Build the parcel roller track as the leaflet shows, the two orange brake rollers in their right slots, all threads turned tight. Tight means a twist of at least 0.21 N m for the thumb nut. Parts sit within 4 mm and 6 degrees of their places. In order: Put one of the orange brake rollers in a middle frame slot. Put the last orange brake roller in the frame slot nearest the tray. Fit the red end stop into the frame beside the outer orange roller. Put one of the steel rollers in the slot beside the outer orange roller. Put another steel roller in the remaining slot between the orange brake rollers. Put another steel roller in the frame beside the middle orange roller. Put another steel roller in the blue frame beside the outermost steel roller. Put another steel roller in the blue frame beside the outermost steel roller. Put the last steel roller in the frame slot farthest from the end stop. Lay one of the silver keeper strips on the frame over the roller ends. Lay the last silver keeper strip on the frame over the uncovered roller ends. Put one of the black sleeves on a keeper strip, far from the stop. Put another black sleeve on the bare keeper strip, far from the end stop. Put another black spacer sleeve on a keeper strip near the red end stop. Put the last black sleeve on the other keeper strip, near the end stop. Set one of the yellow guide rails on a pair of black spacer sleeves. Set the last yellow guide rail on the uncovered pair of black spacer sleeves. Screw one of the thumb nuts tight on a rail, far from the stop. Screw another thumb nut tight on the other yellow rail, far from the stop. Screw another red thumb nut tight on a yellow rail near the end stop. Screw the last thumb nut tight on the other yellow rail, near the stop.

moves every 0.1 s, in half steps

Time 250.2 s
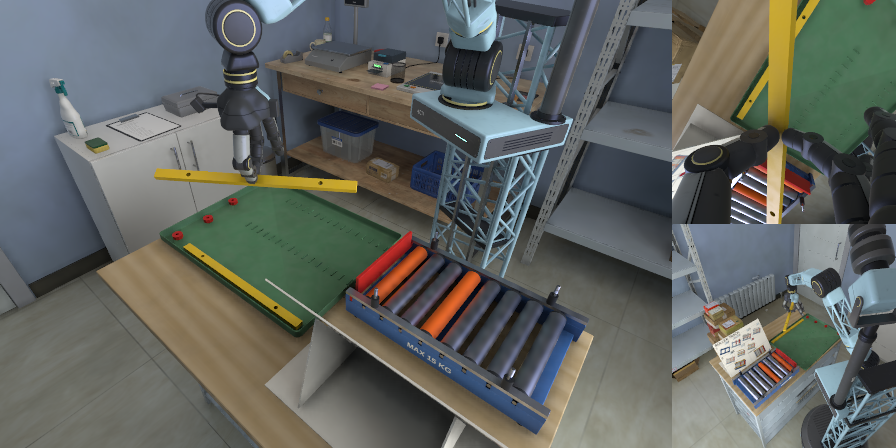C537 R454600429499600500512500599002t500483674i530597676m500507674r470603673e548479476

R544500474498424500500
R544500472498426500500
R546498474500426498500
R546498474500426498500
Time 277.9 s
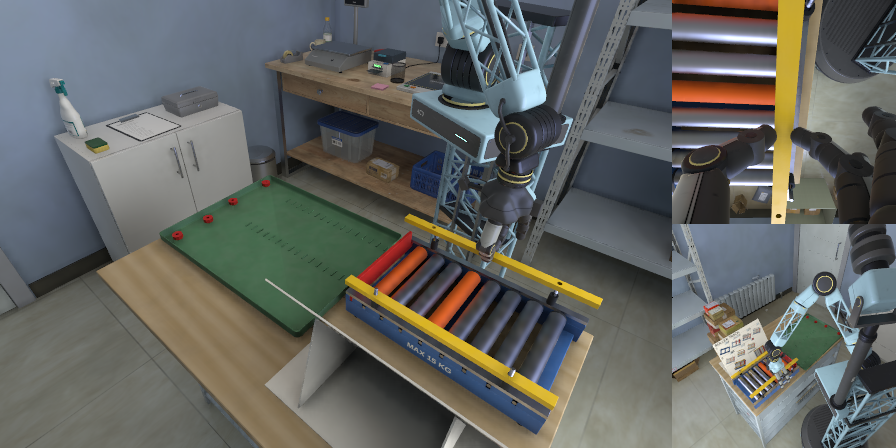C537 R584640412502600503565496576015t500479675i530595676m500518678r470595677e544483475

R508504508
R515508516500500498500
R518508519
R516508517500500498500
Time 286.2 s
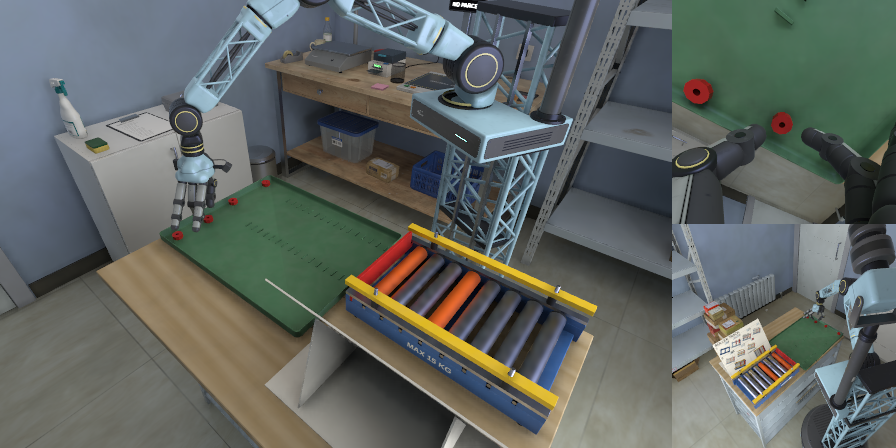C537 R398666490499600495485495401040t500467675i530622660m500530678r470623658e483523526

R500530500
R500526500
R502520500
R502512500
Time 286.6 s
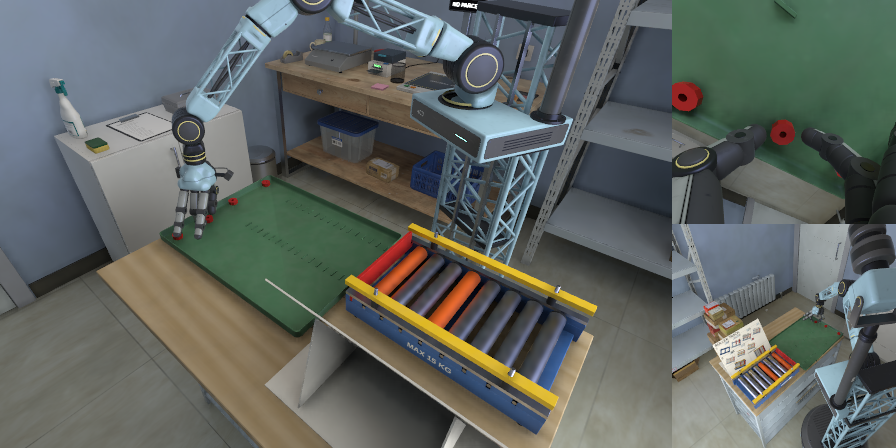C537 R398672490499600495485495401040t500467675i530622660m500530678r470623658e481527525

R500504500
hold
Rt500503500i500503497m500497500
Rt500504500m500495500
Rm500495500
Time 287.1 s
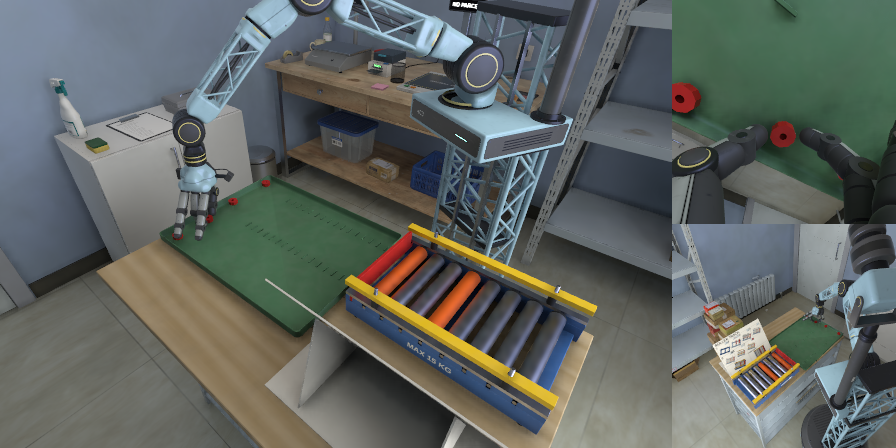C537 R398672490499600495485495401034t500470675i530621660m500527678r470623658e481527525

Rt500504500m500495500
Rt500504500m500495500
Rm500495500
Rt500504501m500495500
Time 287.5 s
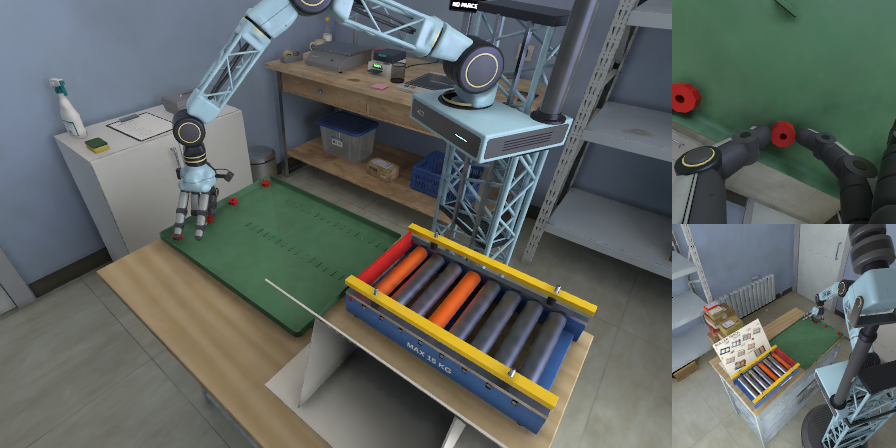C537 R398672490499600495485495401026t500473675i530621660m500523678r470623658e481527525

Rt500503499i500503497m500493498
Rt500514495i500500499m500478491r500498502
Rt500523490i500497503m500464482r500494505
Rt500527488i500494505m500461478r500491507
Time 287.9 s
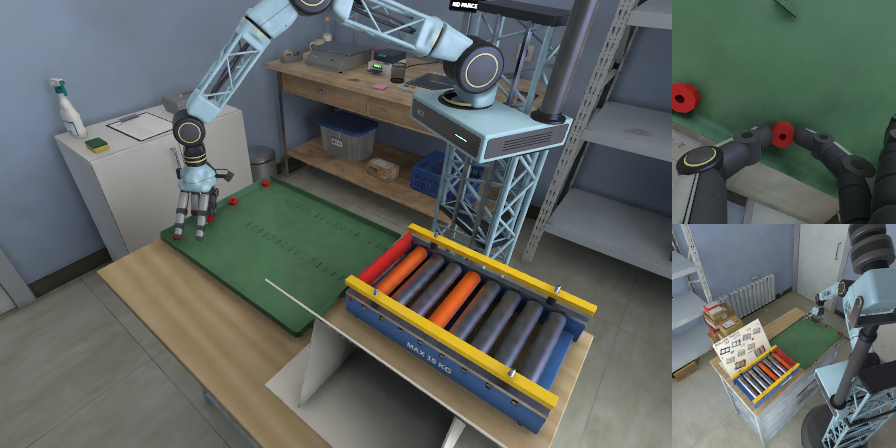C537 R398672490499600495485495401021t500475675i530617664m500520677r470620662e481527525

Rt500527488i500494505m500460478r500491507
Ri500493505m500460479r500492506
Rr500492505
Ri500496503r500492505
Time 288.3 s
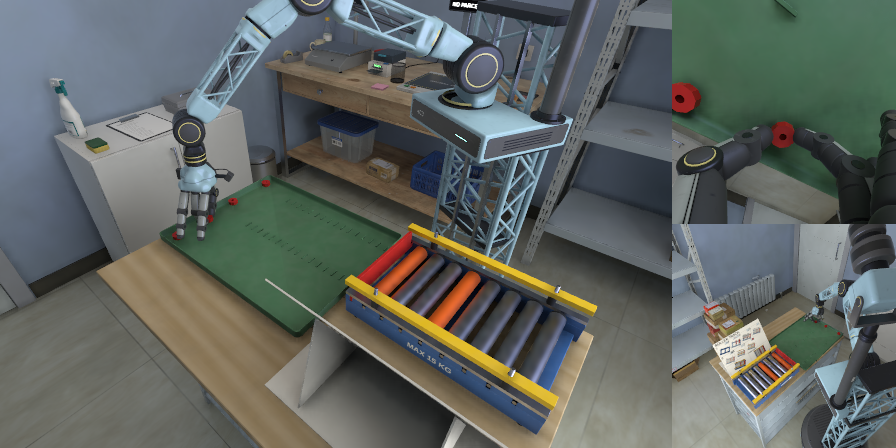C537 R398672490499600495485495401021t500476675i530610669m500520677r470609669e481527525

R500488500i500495503r500493504
R500468500i500496502r500493504
R500442500
R502420500i500497502r500495503
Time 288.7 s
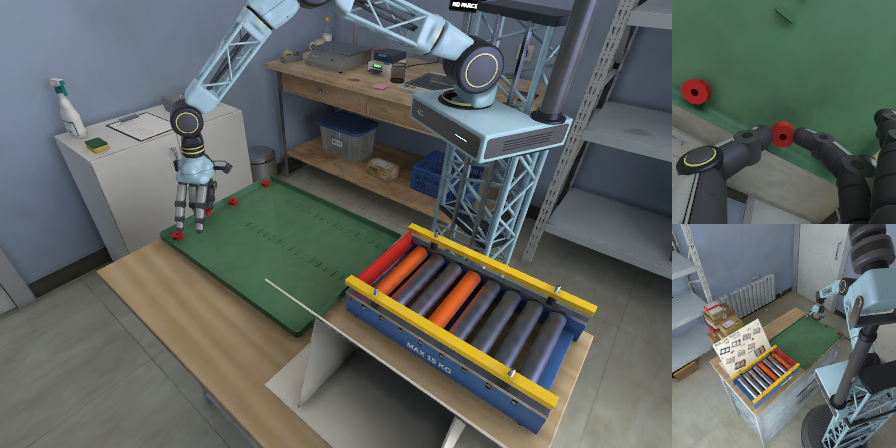C537 R398663489499600495485495401021t500476675i530605671m500520677r470601674e483523526

R502398499500498498500i500495503r500496502
R505382497
R521384481500488500500i500498501
R551404455500474500500i500499500r500498500
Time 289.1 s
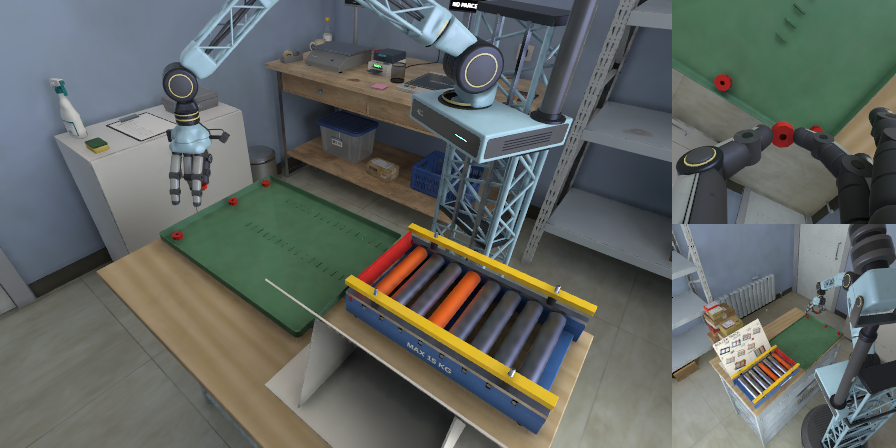C537 R402639487499600495492494400021t500476675i530601674m500520677r470598675e491508527

R577436433500460498500
R592472420500452498500i500498501r500498501
R598494415500448498500i500497501r500498501
R600500414500448498500
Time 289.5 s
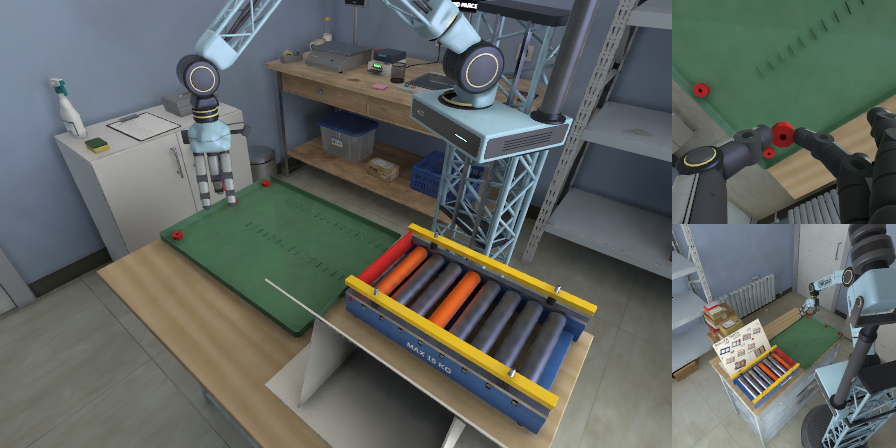C537 R422634470501600495528495404021t500476675i530598675m500520677r470595676e499497524

R603500412500448498500
R602500414500448498500i500497501
R600500414500446498500
R600500414499448498500
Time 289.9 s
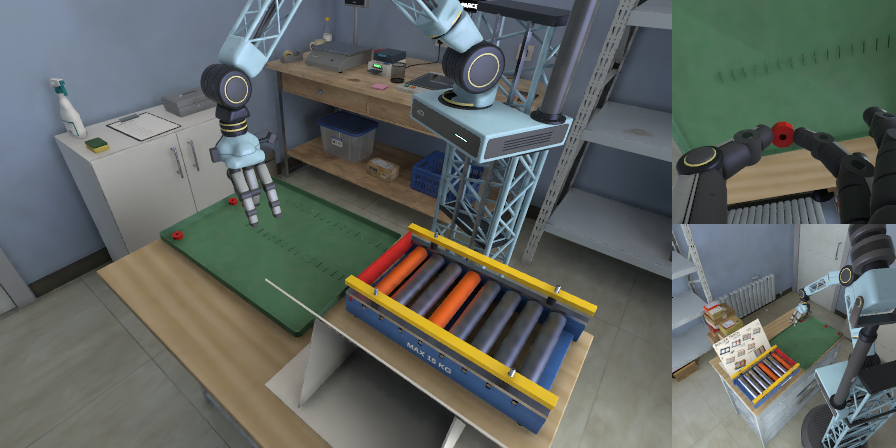C537 R444634451503600496564495423021t500476675i530595676m500520677r470594676e505492518

R601500412499448498500
R600498414500448500500
R602500414500448500500
R602500414500448498500
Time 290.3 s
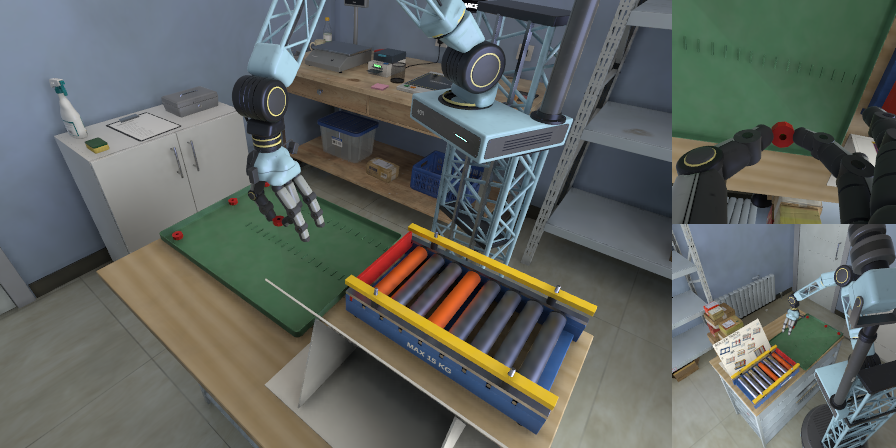C537 R466634432504600498589495454021t500476675i530595676m500520677r470594676e509490510

R600500414500448498500
R600500414498448500500
R602500414498448500500
R600498416500448498500
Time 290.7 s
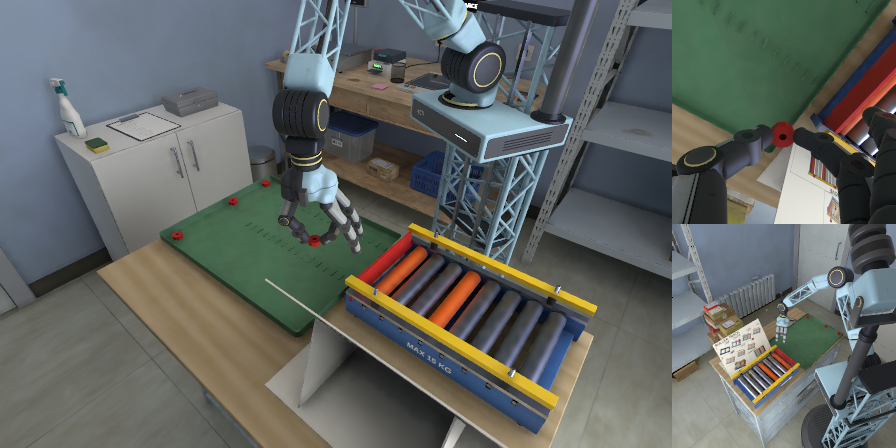C537 R486634416505600499599495487021t500476675i530595676m500520677r470594676e512491501

R598500413500448498500
R600500414498448500500
R602500416498448500500
R602498414498448500500
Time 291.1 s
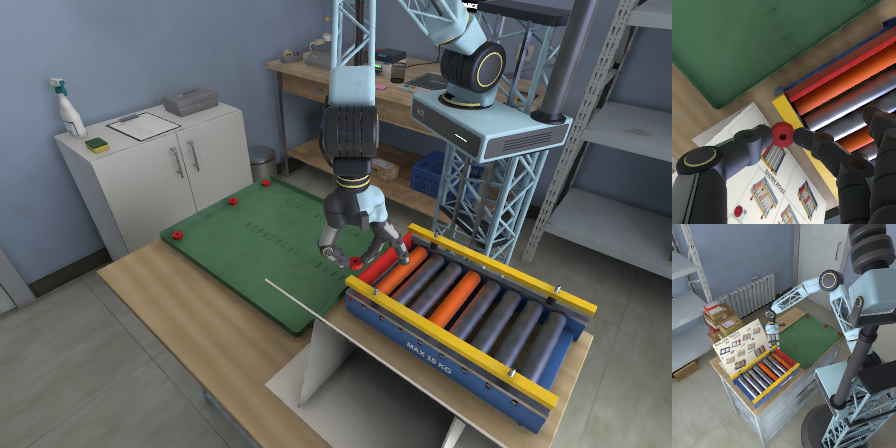C537 R510634395505600501595495531021t500476675i530595676m500520677r470594676e515495488

R601500412500448500500
R600500414500448500500
R602500414498448500500
R602500416498448500500
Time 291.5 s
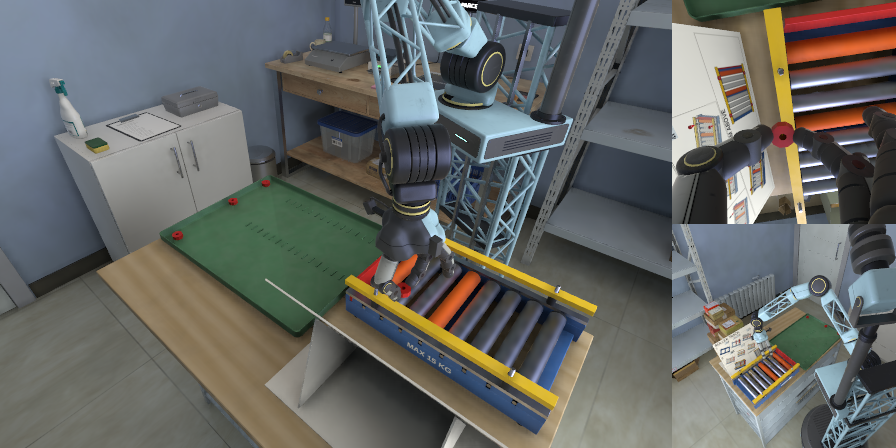C537 R530634378504600503578495562021t500476675i530595676m500520677r470594676e520502474

R602500416500448500500
R602500414500448500500
R600500414498448500500
R600500416498450500500
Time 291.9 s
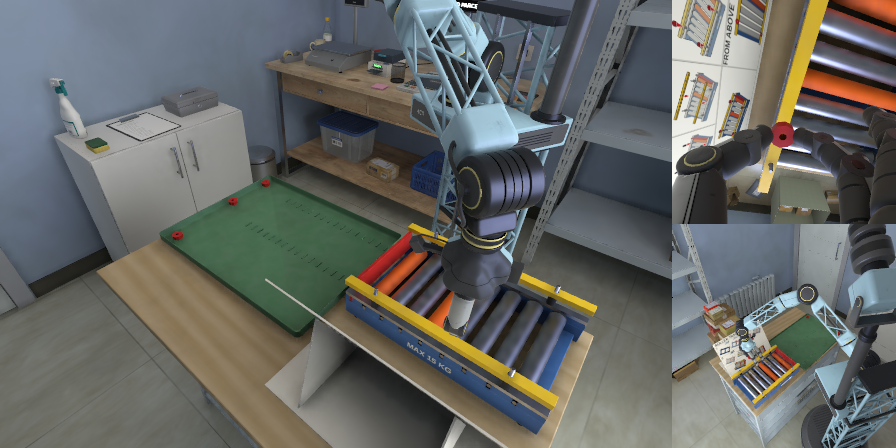C537 R554634357503600505543494590021t500476675i530595676m500520677r470594676e527512457

R591504424498454501500
R581512434498460501500
R560520451498470500500
R534530471498482500500
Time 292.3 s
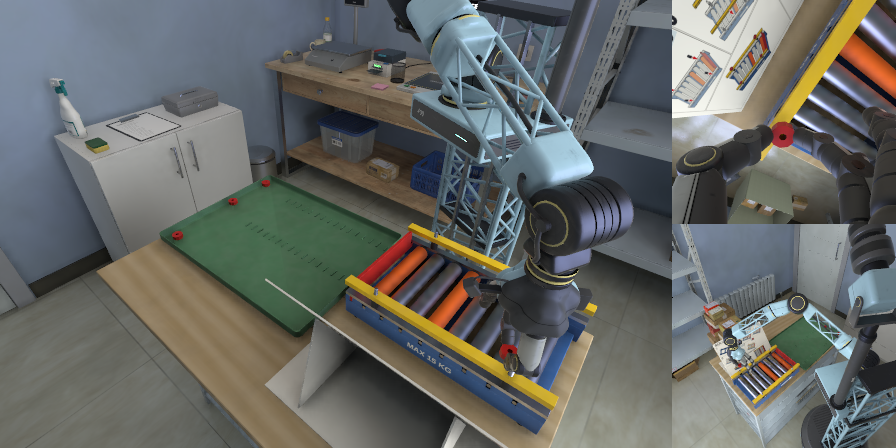C537 R570637344501600506518494598021t500476675i530595676m500520677r470594676e537522444

R514528487498492500500
R503514497
hold
hold
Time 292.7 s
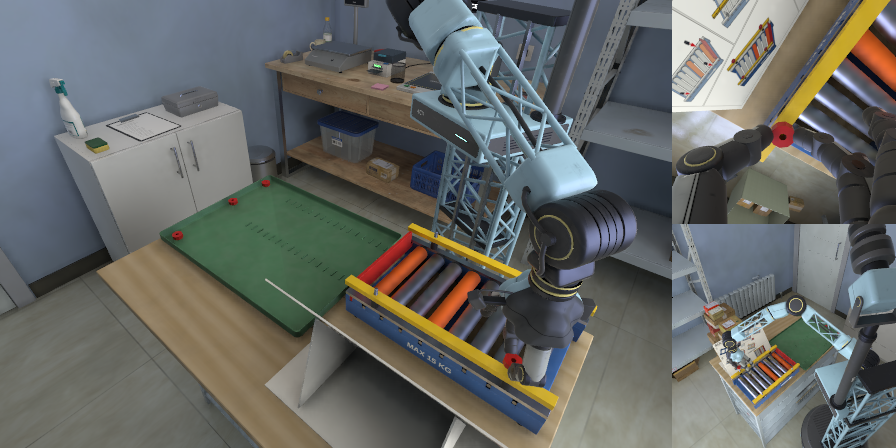C537 R571640344501600505515495599021t500476675i530595676m500520677r470594676e538525441

hold
R501502502500500498500
R503508505501500494500
R505512505
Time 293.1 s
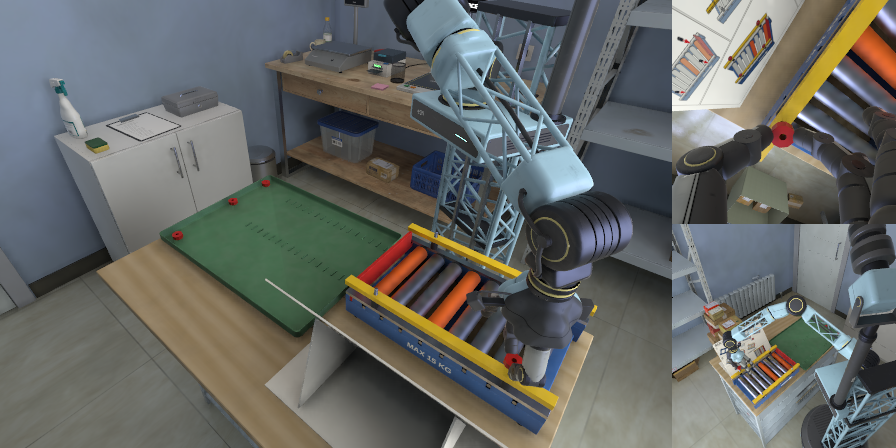C537 R571641344504600506515494599021t500476675i530595676m500520677r470594676e537526442

R506512501
R508512500
R506512501
R501508502
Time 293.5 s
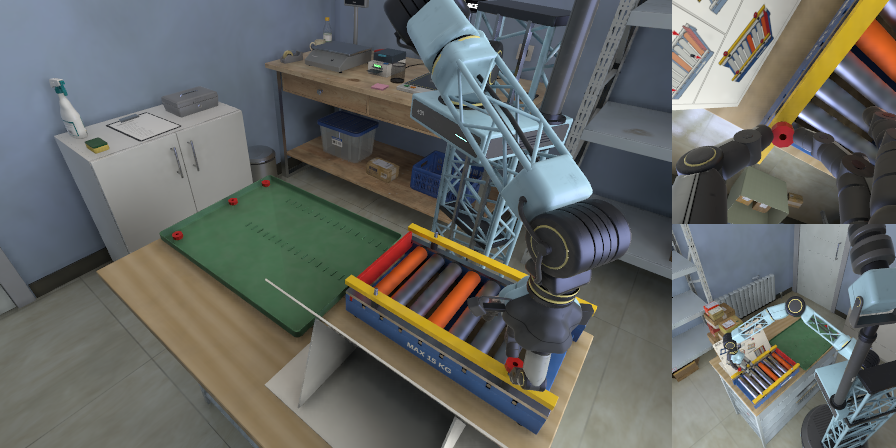C537 R573644344504600506515494599021t500476675i530595676m500520677r470594676e537527441

R500504502
R500502500
hold
hold
hold
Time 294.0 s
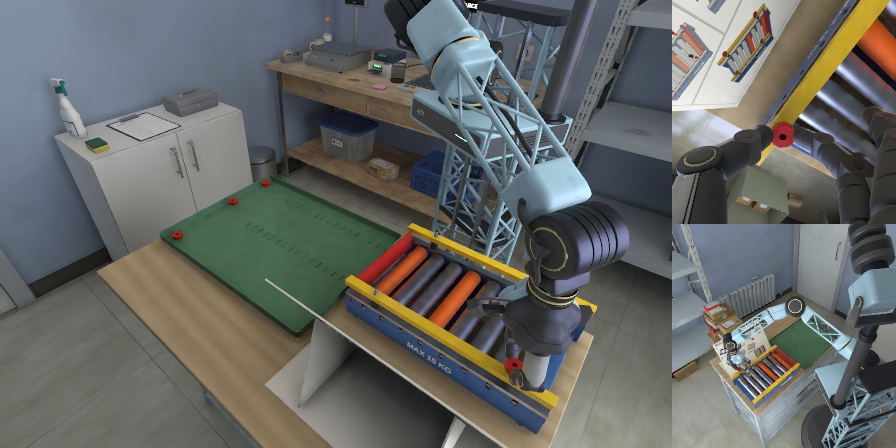C537 R573644344504600506515494599021t500476675i530595676m500520677r470594676e537528441

R500504502
R500510502
R500510500
R500506500500506500500t500525490m500464482
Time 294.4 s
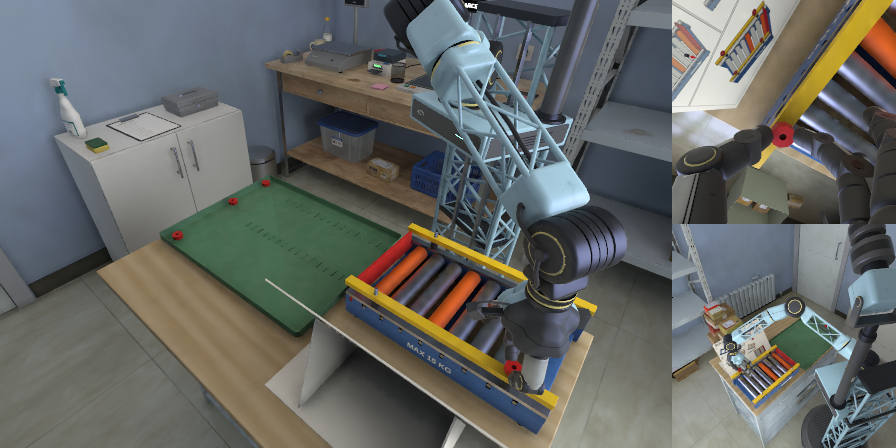C537 R573646344504600506516494599021t500476675i530595676m500520677r470594676e537528440

R500504502500538500500t500521491m500468485e522474502
R500504502498572500500t500519493m500471488
R500502502500588500500t500517494m500473489
R500502502500592500500t500516495m500475490
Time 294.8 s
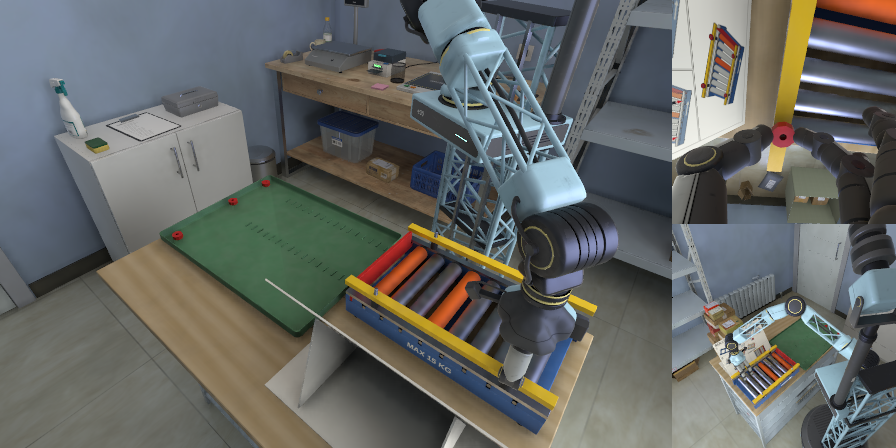C537 R573646344506600502563494577021t500476675i530595676m500520678r470594676e541522441

R500504502500592500500t500515495m500477491
R500502502498592500500t500514495m500478491
R500502502498592500500m500479492
R500504500500592500500t500513496
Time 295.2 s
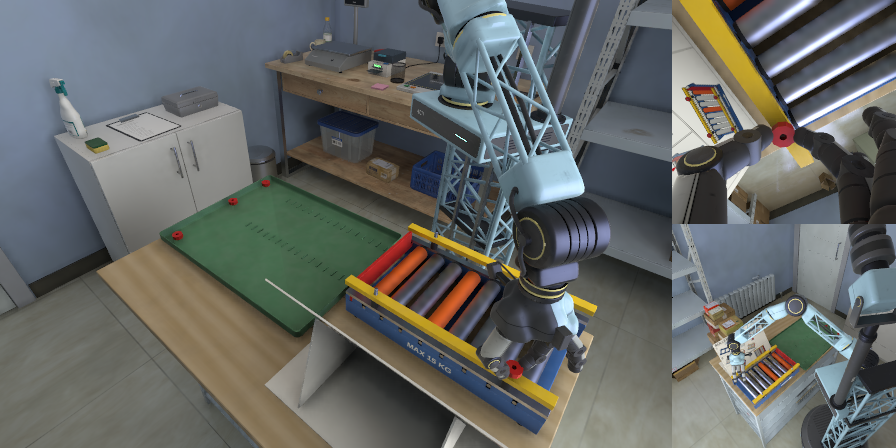C537 R573646344506600497598494519022t500476675i530595676m500521678r470594676e548515442

R500502500500592500500m500480492
R500502500500592500500
R500502500500592502500
R500502500500592502500
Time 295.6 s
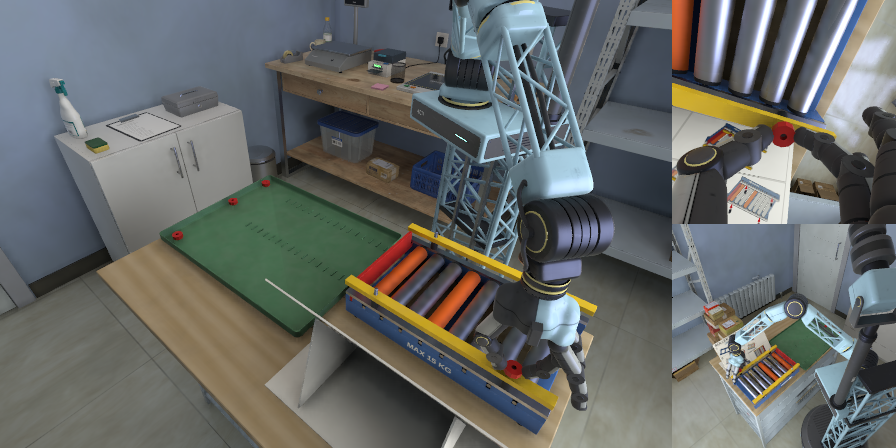C537 R573646344503600494587495452022t500476675i530595676m500521678r470594676e558509441

R500502500500592500500
R498502500498592500500
R498502500498590501500
R498502500500590502500
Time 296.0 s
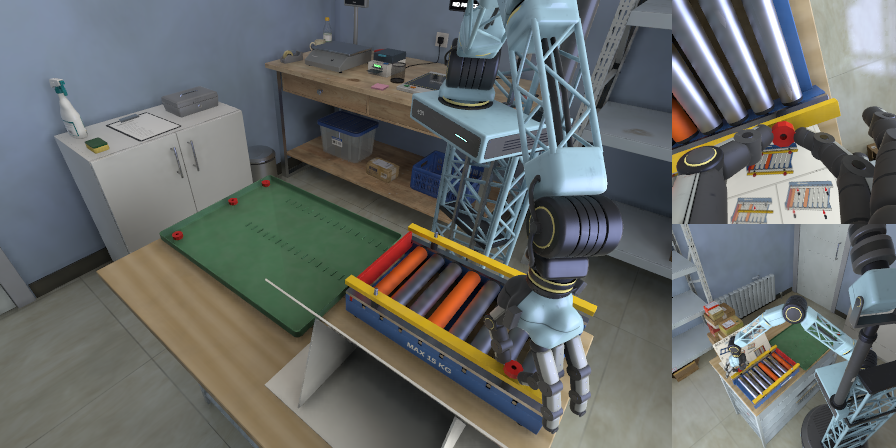C537 R573646344498600493537494407022t500476675i530595676m500521678r470594676e571505440

R499502498500592500500
R499502498500594500500
R496502499500594502500e567506486
R496502499500594502500
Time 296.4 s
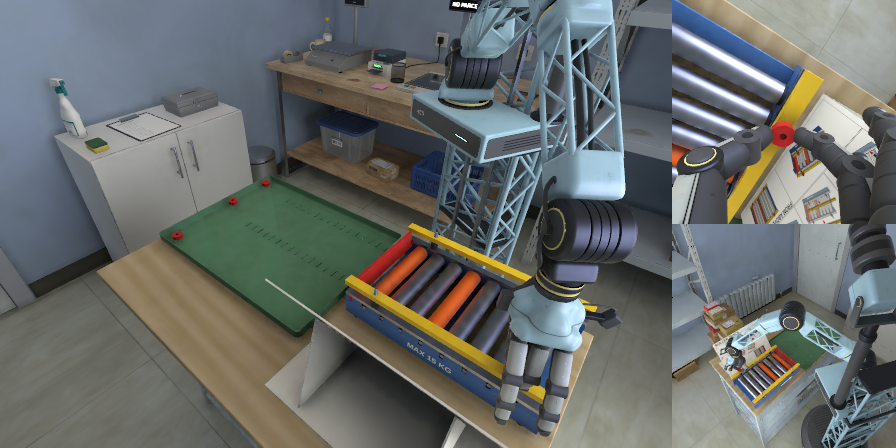C537 R573646344494600496467494406022t500475675i530595676m500521678r470594676e584505438

R496502499500594502500
R496502499500594502500
R496502499500596502500
R496502501498596501500
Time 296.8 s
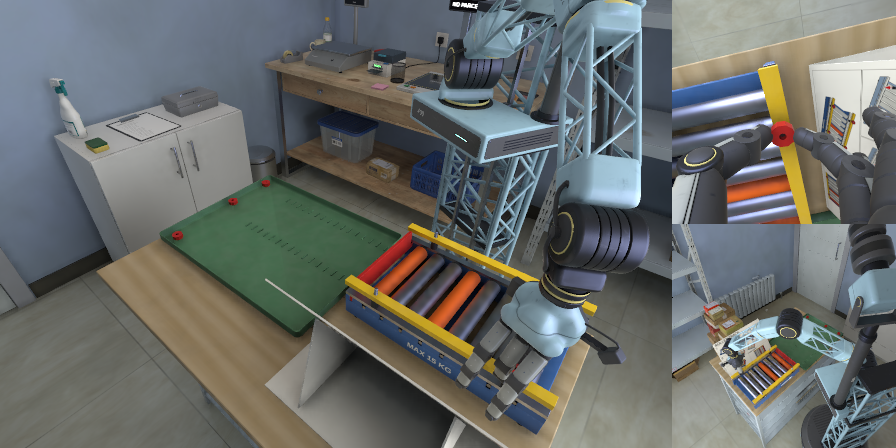C537 R573646344492600501413494451022t500475675i530595676m500520678r470594676e595508435

R496502501498596501500t500513496m500481493
R494502500500598502500
R494502500500600500500
R496502501500600500500t500513496m500482494
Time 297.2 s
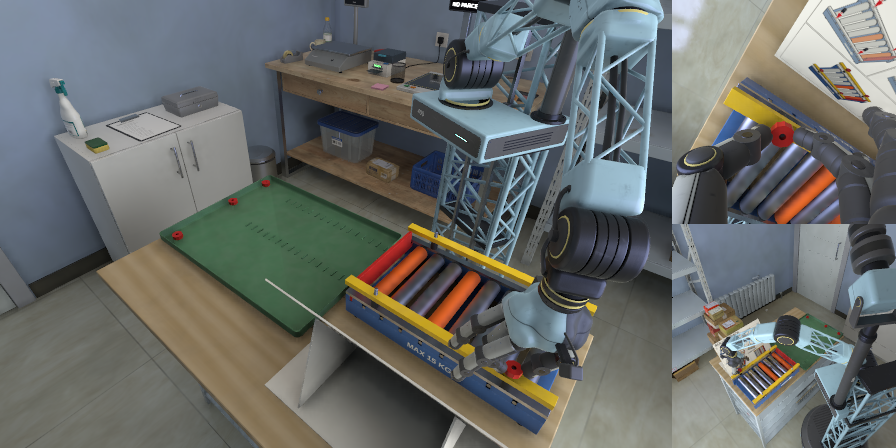C537 R573646344495600505403494524022t500475675i530595676m500520678r470594676e602512433

R495502503500600502500t500512496
R495502503500598502500m500484494
R496502501500598500500t500511496m500485494
R495502503500600500500m500486495
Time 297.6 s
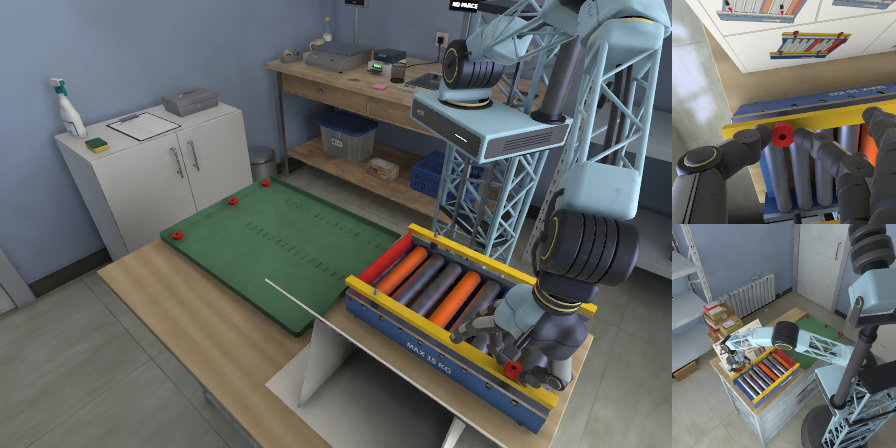C537 R573646344500600508445494584022t500475675i530595676m500520678r470594676e608516431

R497502503500600502500t500510497
R497502503500598502500e530516495
R498502501500584500500
R498502501500546500500
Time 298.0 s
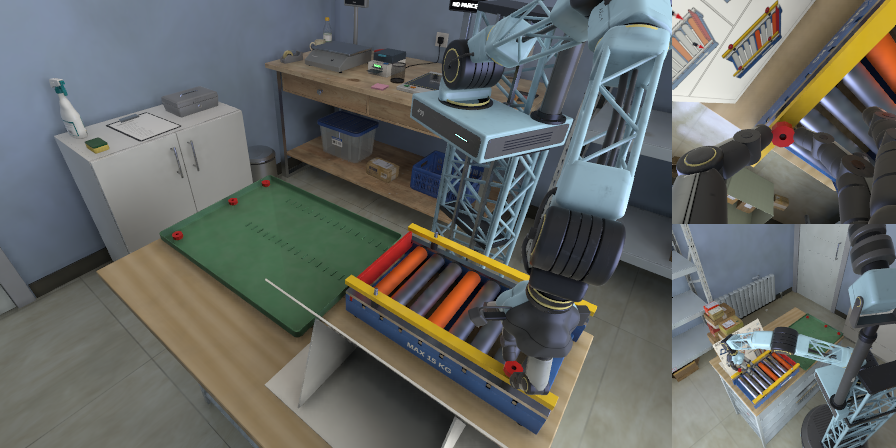C537 R573646344504600506508494599022t500475675i530595676m500521678r470594676e613519430

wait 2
Rt500508497m500488496
Rt500503499m500495499
Rt500499500m500500501
Rm500501500
Rt500499500
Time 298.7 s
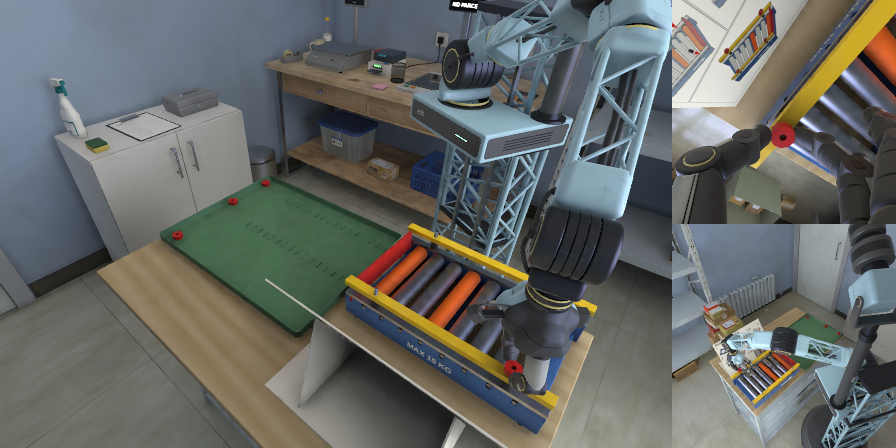C537 R573646344504600506510494599025t500474675i530595676m500522679r470594676e614519430

Rt500499500m500501499
Rt500498500m500502499
Rt500496500m500504500
Rm500503500
Rt500498500i500511494m500503500r500511494
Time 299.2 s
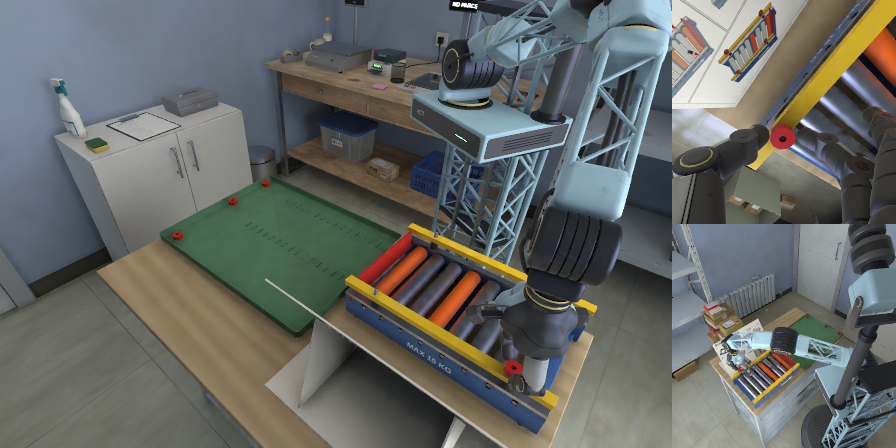C537 R573647344504600506509494599032t500470676i530595676m500526678r470594676e613519430

R500498500500498500500i500517491r500519489
R500496500500466502500t500501500i500517490r500520488
R502494499499426506500i500515490r500518488
R502494499499406506500i500513490r500513491
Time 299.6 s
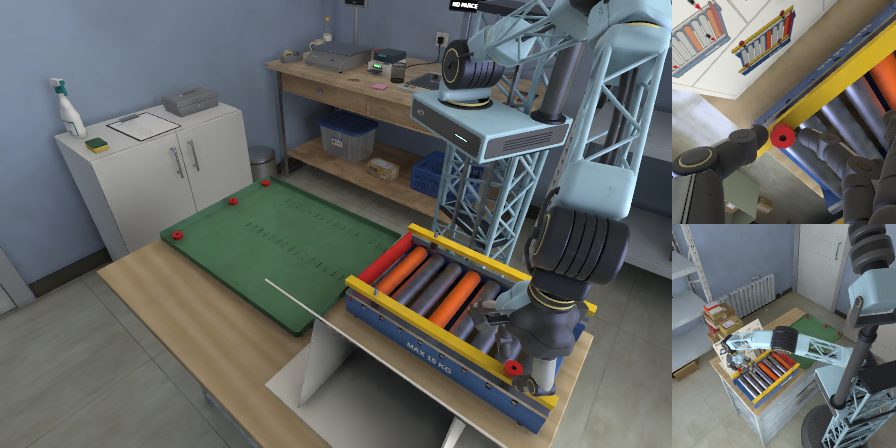C537 R573646344501600506491494599034t500470676i530611667m500527678r470613666e613518431

R502496500499404504500i500510492r500508493
R500498502500406502500i500507495r500504496
R501498502500406500500r500502498
R501498502500406498500
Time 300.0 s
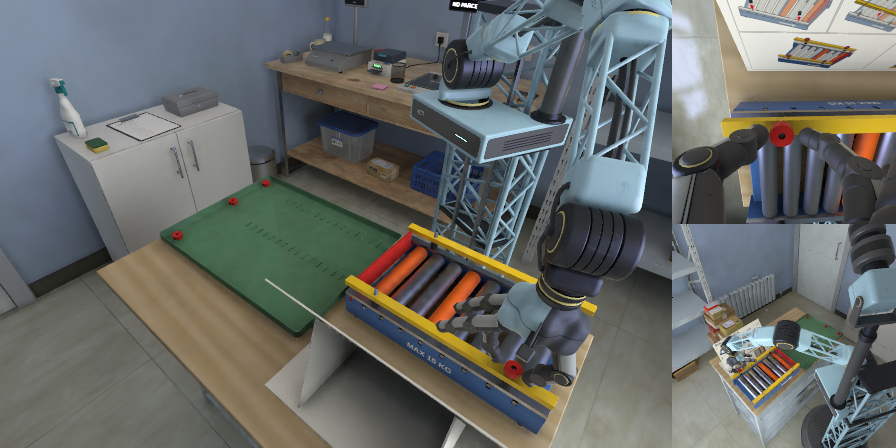C537 R573646344495600504421494562033t500471676i530624657m500527678r470624657e608513433

R500492500500406498500
R500488502500406500500
R501488502500406500500e470476513
R501494502502406500500
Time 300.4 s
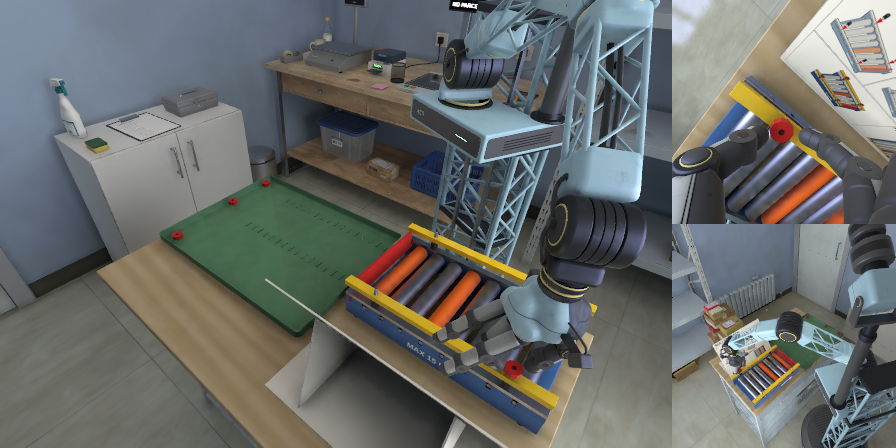C537 R573644344494600500400494494033t500471676i530624657m500527678r470624657e600507435

R498498501502406500500
R498500501500406498500
R500500502500406498500
R500498500500406500500
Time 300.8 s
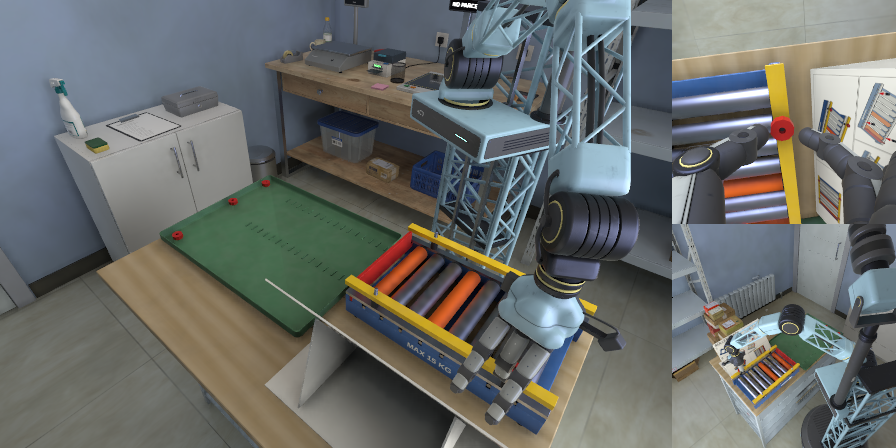C537 R573644344495600496429494430033t500471676i530624657m500527678r470624657e590504437

R500498502500406500500
R500500502502406499500
R498500501502406499500
R498504500500406498500
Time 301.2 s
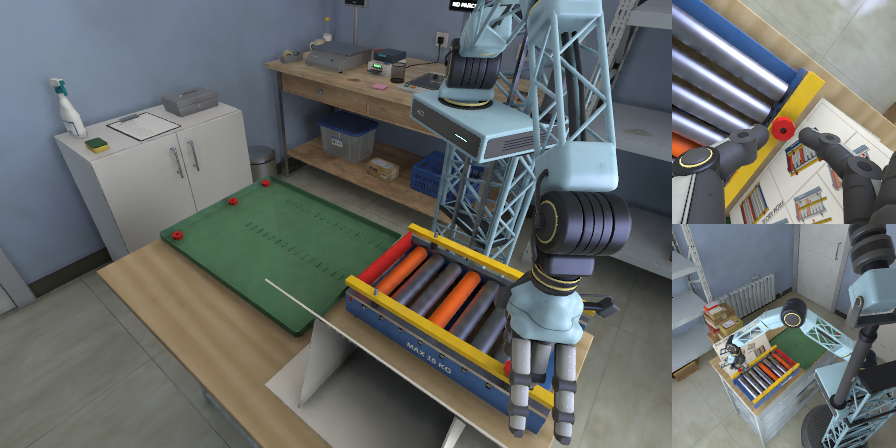C537 R573644344498600495494495400033t500471676i530624657m500527678r470624657e578504439

R500510502500408498500
R498512501500408500500
R498508500500408500500
R500502500502410499500
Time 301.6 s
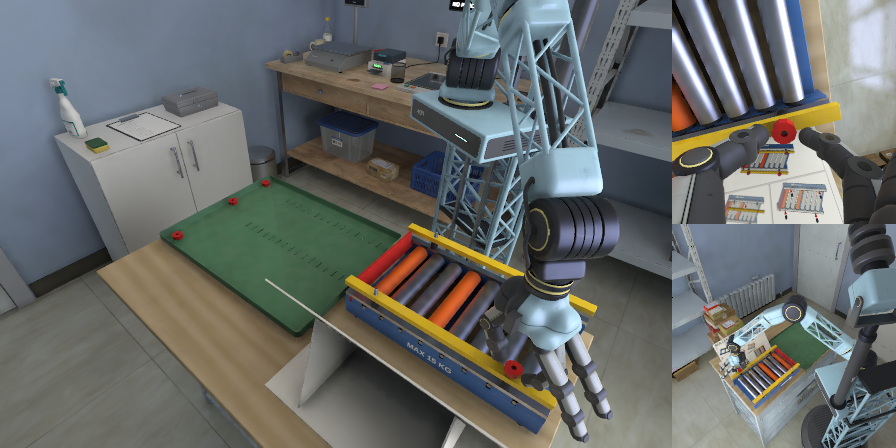C537 R573646344502600495560495420033t500471676i530624657m500527678r470624657e566507440

R500500502502410499500
R498500500500410500500
R498500500500410500500
R500500500502410499500
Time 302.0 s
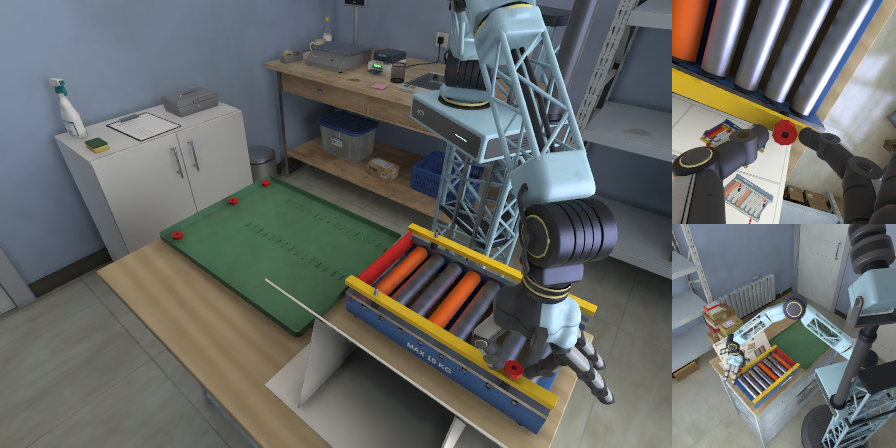C537 R573645344504600498597496477033t500471676i530624657m500527678r470624657e556512440

R500500500502410499500
R500500498500410500500
R502500500500410500500
R502500500500410500500
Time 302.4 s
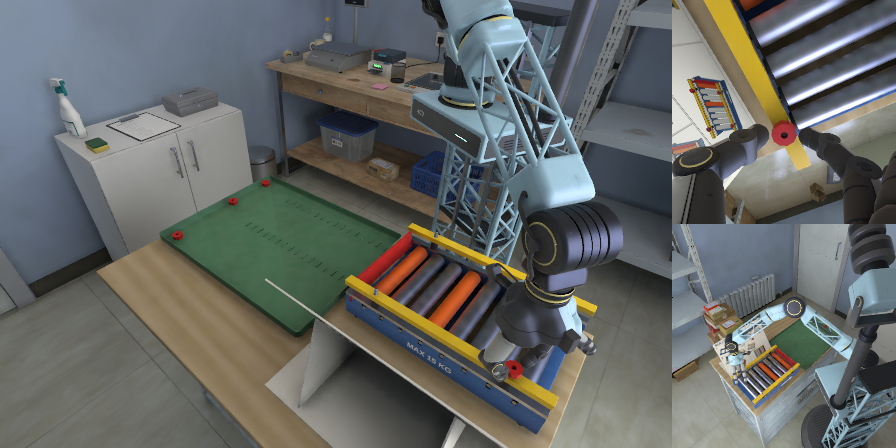C537 R573645344504600502589496545033t500471676i530624657m500527678r470624657e548517440

R500500500502410500500
R500500500502410500500
R500500500500410500500
R502500500500414498500m500499500
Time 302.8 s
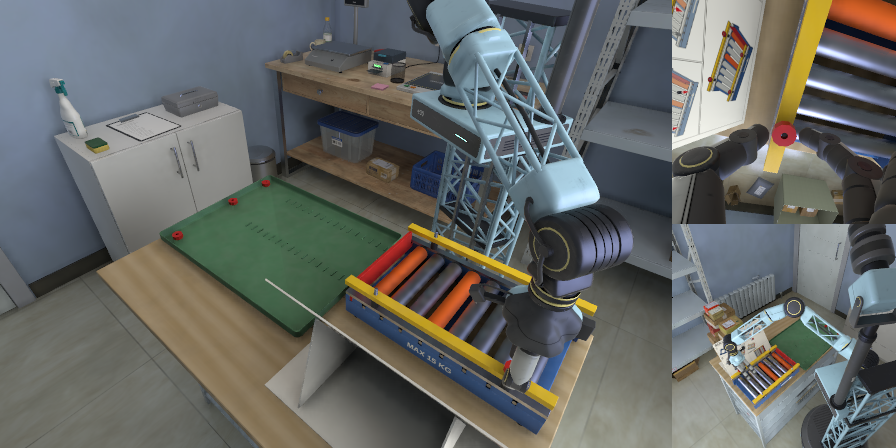C537 R573645344501600505548495588033t500471676i530624657m500527678r470624657e543523439

R502498500500442500500t500504500m500495500
R500500500500478500500
R500500502500496500500t500504500m500495500
Rt500501500m500498499
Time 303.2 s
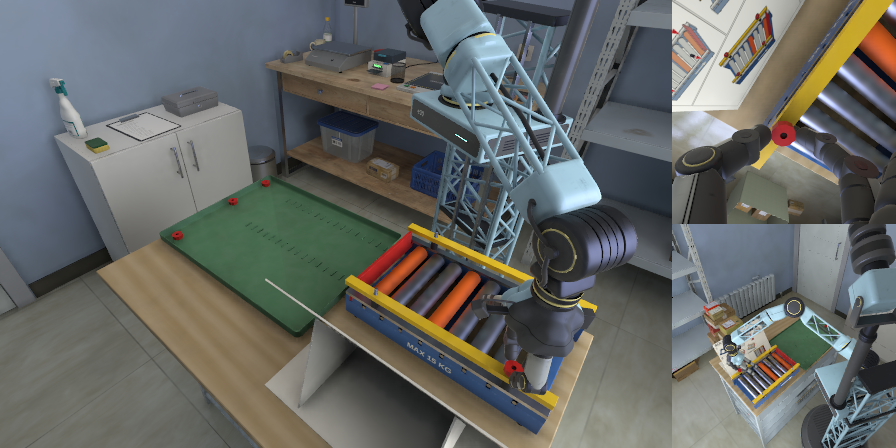C537 R573645344500600505515495599026t500474676i530624657m500523678r470624657e542524439

Rt500506498i500498502m500489496r500497503
Rt500512496i500494505m500480492r500493506
Rt500515495i500492506m500476491r500493506
Ri500492506m500478491r500492506
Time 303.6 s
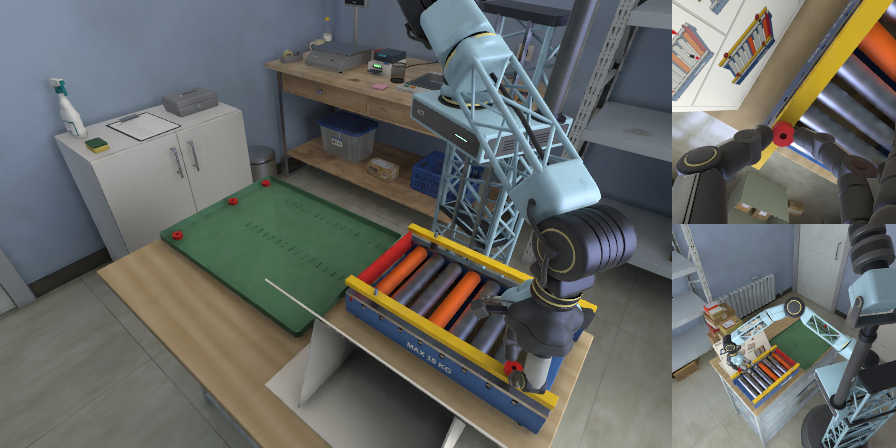C537 R573645344500600505515495599021t500476675i530619662m500521677r470619662e542524439

Ri500492506m500479492r500492506
Rt500512496i500492505m500481493r500492506
Rt500511496i500492505m500482493r500492505
Ri500492505m500483494r500492505
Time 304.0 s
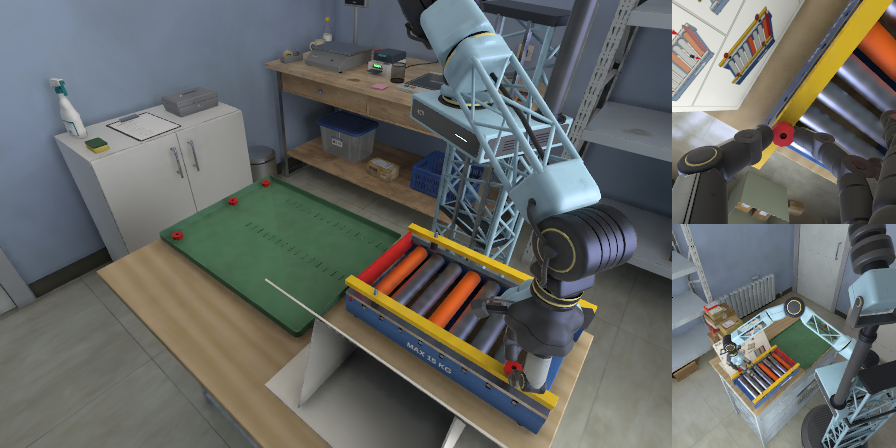C537 R573645344500600505515495599021t500476675i530609669m500521677r470610668e542524439

R500500500500502500500t500510497i500492505r500492505
R500500500500532500500i500492505m500484495r500492505
R500500500500568500500t500509497i500492504r500493504
R500500500500586500500m500485495r500496502
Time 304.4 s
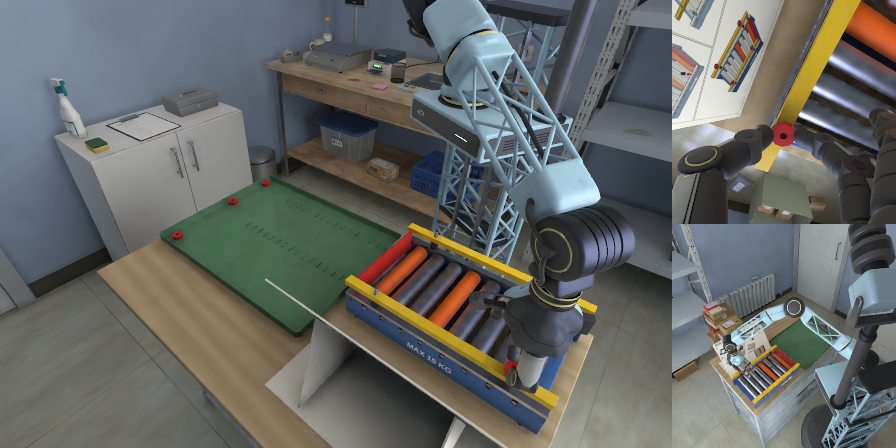C537 R573645344501600505532495595022t500476675i530601674m500521678r470601674e544523439

R500500500498590500500i500496502m500485495
R500500500498592501500t500508497i500497501m500486495r500498500
R498500500500592500500r500498501
R498500500500590500500t500507498m500487496r500497501
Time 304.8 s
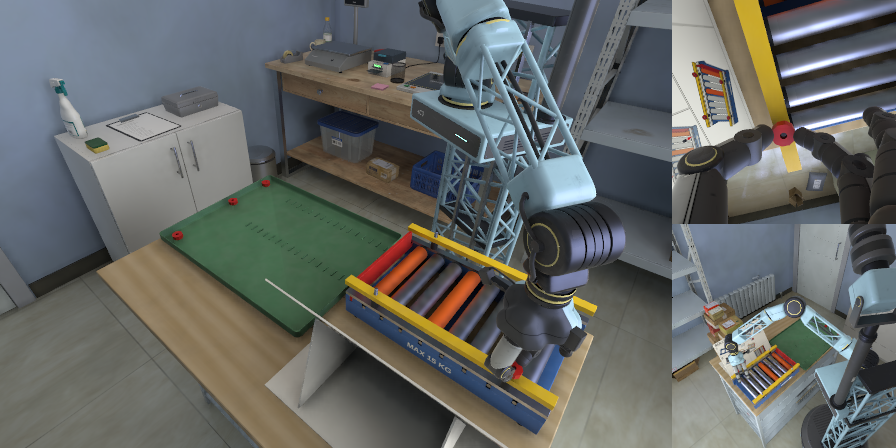C537 R573645344504600503585495553022t500476675i530595676m500521678r470597675e549518440

R498500500498590500500r500497501
R498500500498590501500
R498500500500590502500
R498500500500590500500
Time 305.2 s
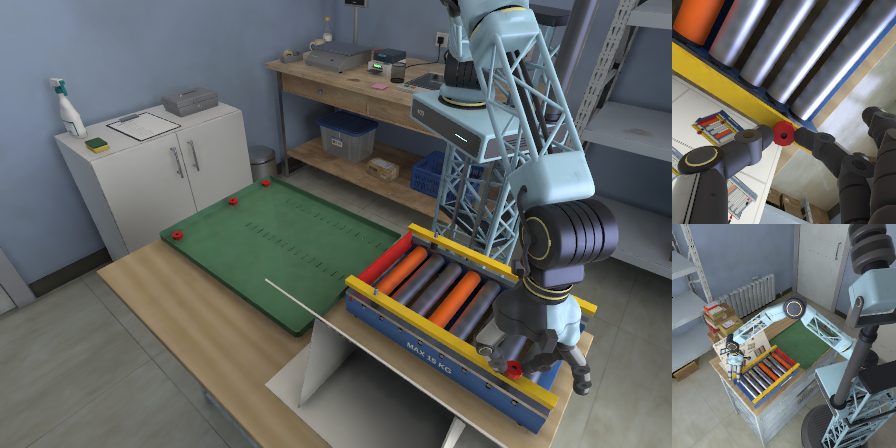C537 R573645344504600499598495479022t500476675i530595676m500521678r470594676e556512440

R498500500498590500500m500488496
R498500501498592501500t500506498
R498500501500592502500m500489496
R498500500500592500500
